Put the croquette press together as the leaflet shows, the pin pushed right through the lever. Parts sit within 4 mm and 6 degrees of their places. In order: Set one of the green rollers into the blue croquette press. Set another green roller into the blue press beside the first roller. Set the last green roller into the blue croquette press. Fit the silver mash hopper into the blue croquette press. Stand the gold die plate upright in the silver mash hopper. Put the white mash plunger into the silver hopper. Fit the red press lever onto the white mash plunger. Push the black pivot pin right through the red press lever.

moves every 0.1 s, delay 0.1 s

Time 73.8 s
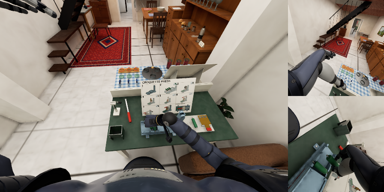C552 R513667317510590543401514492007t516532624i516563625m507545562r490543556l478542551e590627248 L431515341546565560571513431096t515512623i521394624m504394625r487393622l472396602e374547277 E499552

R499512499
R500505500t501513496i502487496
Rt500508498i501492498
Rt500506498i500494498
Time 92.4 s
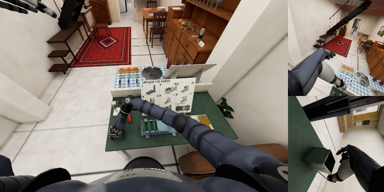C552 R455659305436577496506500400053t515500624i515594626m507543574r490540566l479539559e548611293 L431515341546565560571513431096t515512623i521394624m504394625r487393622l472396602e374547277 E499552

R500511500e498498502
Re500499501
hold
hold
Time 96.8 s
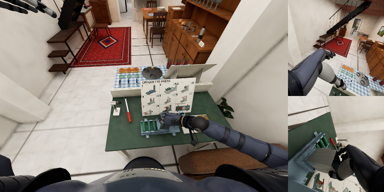C552 R538649318495576564400500492036t516513624i516582625m507545563r490542556l478542551e627595245 L431515341546565560571513431096t515512623i521394624m504394625r487393622l472396602e374547277 E499552

hold
hold
hold
R501502499500501500500
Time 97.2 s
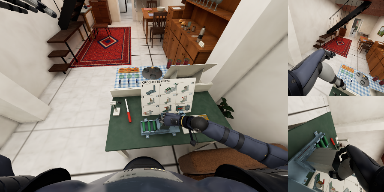C552 R538650318495576564400500492036t516513624i516582625m507545563r490542556l478542551e627595245 L431515341546565560571513431096t515512623i521394624m504394625r487393622l472396602e374547277 E499552

R501505499
R501506500
R500506500
R500507500
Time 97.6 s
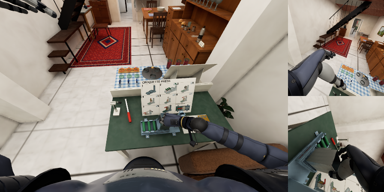C552 R538651318495576564400500493036t516513624i516582625m507545563r490542556l478542551e627596245 L431515341546565560571513431096t515512623i521394624m504394625r487393622l472396602e374547277 E499552

R500506499
R500504499
R500503499
hold
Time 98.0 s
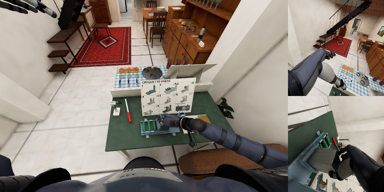C552 R538654318495576564400500493036t516513624i516582625m507545563r490542556l478542551e626597245 L431515341546565560571513431096t515512623i521394624m504394625r487393622l472396602e374547277 E499552

R500500500
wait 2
R500500500t500511499i500490499
Rt501500500i500500501
Rt500498500i500501500
Rt500497500i500502500
Rt500497500i500503500
Rt500492500i500507500m500499503r500499502l500499501
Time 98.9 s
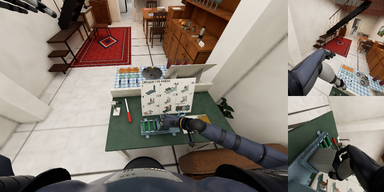C552 R538655318495576564400500493040t516510625i516585626m507545563r490542556l478542551e626597245 L431515341546565560571513431096t515512623i521394624m504394625r487393622l472396602e374547277 E499552

Rt500492500i500507500m500499507r501497503l500499504
Rt499494500m500498507r500499506l500499503
Rt499498500m500500506r500500504l501499505
Rm500500505r500500503l501499504
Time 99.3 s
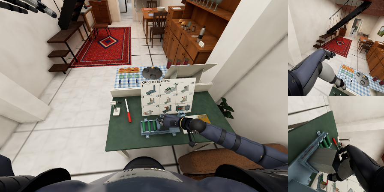C552 R538655318495576564400500493051t515502625i516592626m507543570r490540561l478540555e626597245 L431515341546565560571513431096t515512623i521394624m504394625r487393622l472396602e374547277 E499552

Rr500500502l501499504
Rr500500502l500500502
Rr500500502
Ri499500500r500500502l500500501
hold
R500498500t500504500i499496500
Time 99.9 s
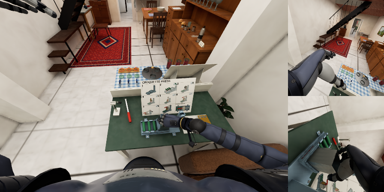C552 R538655318495576564400500493051t515502625i515592626m507543574r490540565l478539559e626597245 L431515341546565560571513431096t515512623i521394624m504394625r487393622l472396602e374547277 E499552

R500494500i500497500
R500486501499500499500i500497500
R499477503497500499500t500503500i500498500
R499467508494499498500t501511500i501490500m500500498r500501498l500500498
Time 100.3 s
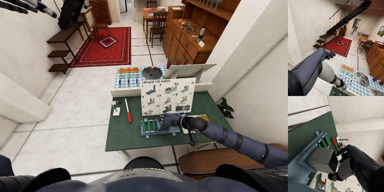C552 R538650318496577564400500493046t515505625i515589626m507543574r490540566l478539560e627596245 L431515341546565560571513431096t515512623i521394624m504394625r487393622l472396602e374547277 E499552

R498457515490498495500t500502500i500499500m499500500r500500501l501500500
R498453521486497494500t500497500m500500501r500500501e492494540
R499454525483497494500l500500501
R507462525484497497500
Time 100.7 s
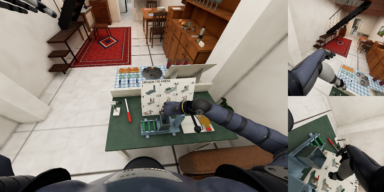C552 R538632325500587550401506490042t515508625i515586626m506543574r490540566l479539560e626592257 L431515341546565560571514431096t515512623i521394624m504394625r487393622l472396602e374547277 E499552

R519477524488498504500i500501500
R533495522492500512500
R545511520496502518500
R553520519499504522500
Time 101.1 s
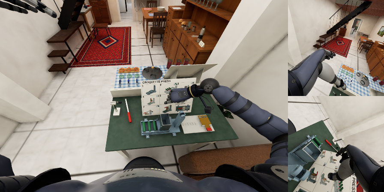C552 R548625334490593535401494487045t515506625i515588626m507543574r490540566l478539560e626588265 L431515341546565560571513431096t515512623i521394624m504394625r487393622l472396602e375547277 E499552

R555524519500505523500
R553525517500504522500
R551526513500504519500
R548527505501503513500
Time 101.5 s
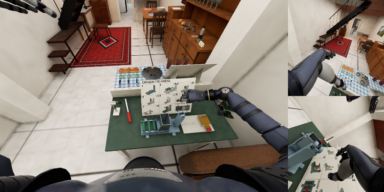C552 R573636342459584537409458494045t515506625i515588626m507543574r490540566l478539560e627593253 L431515340546565560571513431096t515512623i521394624m504394625r487393622l472396602e374547277 E499552

R545528493501502504500
R542528482502501496500
R540528474502500490500
R539528469502500486500e514483479
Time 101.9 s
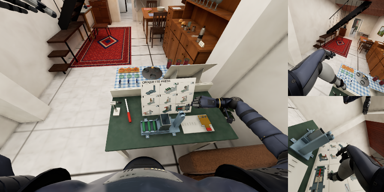C552 R590647337460582540409458495045t515506625i515588626m507543574r490540566l478539560e626595250 L431515341546565560571513431096t515512623i521394624m504394625r487393622l472396602e374547277 E499552

R539528468502500485500
R539528469503499485500
R538529469503499485500
R537528470502500486500
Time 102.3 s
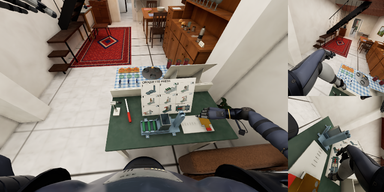C552 R608660324478588543402479493045t515506625i515588626m507543574r490540566l478539560e631588240 L431515341546565560571513431096t515512623i521394624m504394625r487393622l472396602e374547277 E499552

R535527471502500487500
R529525476501500489500
R521521483501500492500e501498495
R512515490501500495500
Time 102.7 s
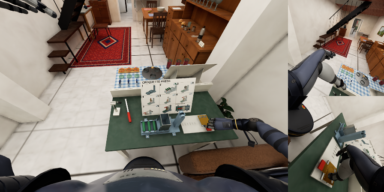C552 R623671313494589545400497493045t515506625i515588626m507543574r490540566l478539560e633585233 L431515341546565560571513431096t515512623i521394624m504394625r487393622l472396602e374547277 E499552

R505509496
R501504500
R500501500
hold
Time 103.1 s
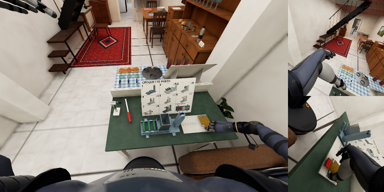C552 R625675311496589546400500493045t515506625i515588626m507543574r490540566l478539560e633586233 L431515341546565560571513431096t515512623i521394624m504394625r487393622l472396602e374547277 E499552

R500500500
hold
R500502500t500507500i500494500
R500506500t500503500i501498500
R500511500t500515499i501486499m500500498r500500498l501500498
R499516500t500503500i500496500m499500500r500500501l501500500
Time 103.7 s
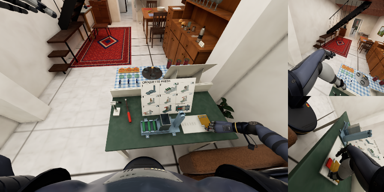C552 R625677311496589546400500493039t515510625i515584626m507543574r490540566l478539560e632587233 L431515341546565560571513431096t515512623i521394624m504394625r487393622l472396602e374547277 E499552

R500515500t500502500i500498500r500500501
R500510500m500500501r500500501l500500501
R500505500
hold
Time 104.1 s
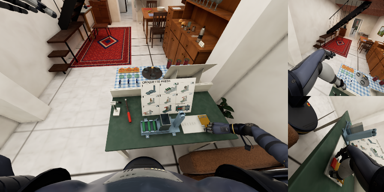C552 R625682311496589546400500493032t515514625i515579626m506543574r490540566l479539560e630592235 L431515341546565560571513431096t515512623i521394624m504394625r487393622l472396602e374547277 E499552

hold
R500501500499500500500
hold
hold
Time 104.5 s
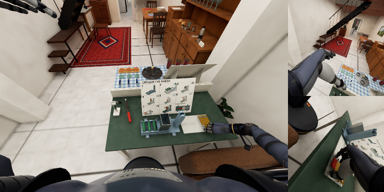C552 R625682311497589545400500493032t515514625i515579626m506543574r490540566l479539560e630592235 L431515341546565560571513431096t515512623i521394624m504394625r487393622l472396602e374547277 E499552

Rt501509500i500491500
Rt501513500i500488500
Rt501506500i500494500
Rt501510498i501491498m500500499r500500499l500500499
Rt502517496i502484496m500500497r500500497l500500497
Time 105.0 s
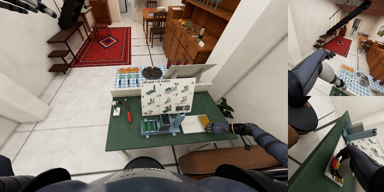C552 R625682311497589545400500493020t514522625i515571626m506543574r490540566l479539560e630592235 L431515341546565560571513431096t515512623i521394624m504394625r487393622l472396602e374547277 E499552

Rt503522494i503479494l501500497
Rm500500497r500500497
Rt502521494i503478493m500500497r500500497l501501497
Rm500500497r500500497
Rm500500497r500500497l500500498
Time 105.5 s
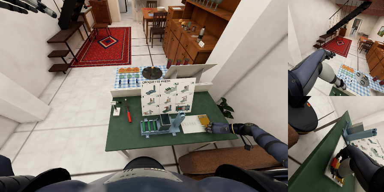C552 R625682311497589545400500493017t515524624i515570625m506543570r490540562l479539556e630592235 L431515341546565560571513431096t515512623i521394624m504394625r487393622l472396602e374547277 E499552

Ri503479494m500500497r500500497l500500498
R500498500
R500494501m500500497r500501498l500501498
R500486503t502514497i503485497
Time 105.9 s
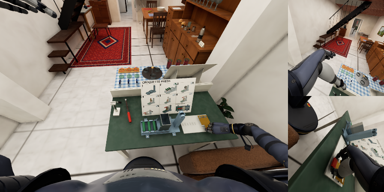C552 R625682311497589545400500493017t514524624i515570625m506543566r490540558l479540553e630592235 L431515341546565560571513431096t515512623i521394624m504394625r487393622l472396602e374547277 E499552

R500477506t501509498i501490498m500501498r500501498l500501498
R499470509i501490498r499501499
R499466514t500511498i501488497m500501499l500501499e510476504
R498466519t501514497i502486497r500502499
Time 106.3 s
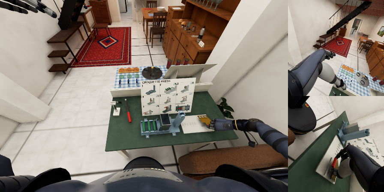C552 R625671314497589545400500493018t515524624i515570625m506544563r490541556l478541551e633586234 L431515341546565560571513431096t515512623i521394624m504394625r487393622l472396602e374547277 E499552

R498468524t501517496i502484496
R494470526500498500500t501519495i503482495
R490471527499496499500t501521494i503480494
R481471524497491499500t501522494i503479494
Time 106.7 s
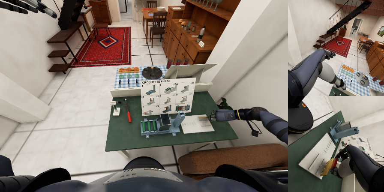C552 R623658324496590544400500491018t515524624i515569625m506545563r490543556l478542551e635580238 L431515341546565560571513431096t515512623i521394624m504394625r487393622l472396602e374547277 E499552

R471470519495486499500r499500500
R463467514493482498500
R457465511492479497500
R455465510492478497500
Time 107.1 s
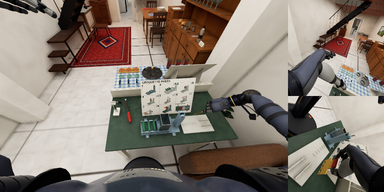C552 R609644332489593535405501468018t514524624i515569625m506545563r490543556l478542551e633582248 L431515341546565560571514431096t515512623i521394624m504394625r487393622l472396602e374547277 E499552

R454465510492478496500
R454465510492478495500
R454465510493478495500e477501548
R453467508493477495500e478490547
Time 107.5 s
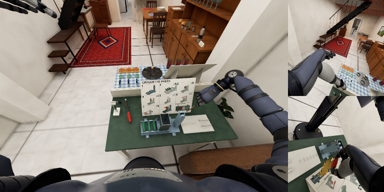C552 R589629336487597519421501439018t514524624i515569625m506545563r490543556l478542551e626586266 L431515341546565560571514431096t515512623i521394624m504394625r487393622l472396602e374547277 E499552

R452471503493477494500e479482545
R450479496494478493500e479480540
R448487488495478493500e479481534
R447493483496478493500e477480532
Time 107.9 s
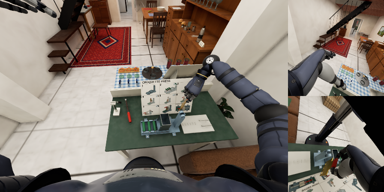C552 R568619335492600506447501416018t514524624i515569625m506545563r490543556l478542551e617580285 L431515341546565560571513431096t515512623i521394624m504394625r487393622l472396602e374547277 E499552

R446497479497478492500e474478532
R445499477497478492500e468475534
R445500477498478492500e461471535
R449500478498479492500e457470532
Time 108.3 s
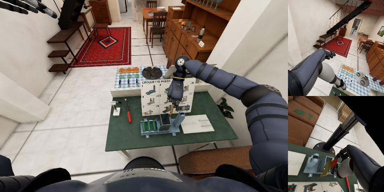C552 R545618326504600500478501402018t514524624i515569625m506545563r490543556l478542551e605570300 L431515341546565560571514431096t515512623i521394624m504394625r487393622l472396602e374547277 E499552

R455501480499481493500e454480527
R465503484499485495500e461486519
R478505489499490497500e471492512
R490505494500495498500e486497505
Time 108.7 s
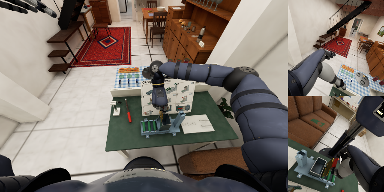C552 R528619319515599501504500400018t514524624i515569625m506545563r490543556l478542551e587560312 L431515341546565560571513431096t515512623i521394624m504394625r487393622l472396602e375547277 E499552

R497505497500498500500
R501503500
hold
hold
